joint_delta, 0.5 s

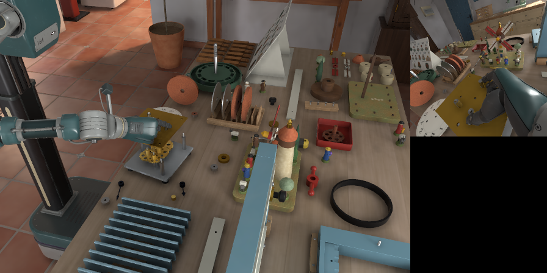R joints 37 63 -48 97 111 -35 14, 556 -170 964, -8 79 -61, 99 10 0, 58, tips 12 -2 125, 14 97 126, 6 45 62, -10 43 56, -21 42 51. Torso joints 732. Base. Camera 952 -995 1622, -21 76 -62, 97 25 -2

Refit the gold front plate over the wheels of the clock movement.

R492499492494505516497484t508529500i502476502m500500500r500500499l500499501 B500500500
